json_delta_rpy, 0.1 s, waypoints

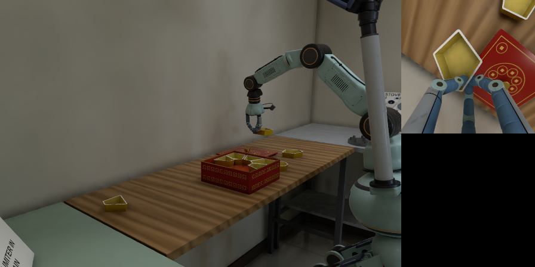R 571 -95 111, 3 -17 -98, -10 98 -18, 0, tips 0 -9 146, 6 4 145, -4 4 146. Base. Camera -379 1378 447, 66 -73 -20, -74 -67 0

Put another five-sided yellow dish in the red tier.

{"arm": {"position": {"x": -25.5, "y": 57.9, "z": 0.0}, "rotation": {"roll": 0.2, "pitch": 0.4, "yaw": -8.5}, "grip": 0.13, "thumb": {"thumb_x": 0.0, "thumb_y": 21.1, "thumb_z": -13.1}, "index": {"index_x": -22.3, "index_y": -13.9, "index_z": -17.5}, "middle": {"middle_x": 23.4, "middle_y": -15.1, "middle_z": -19.6}}, "base": {"forward": 0.1, "left": -0.2, "turn_left": 0.0}}
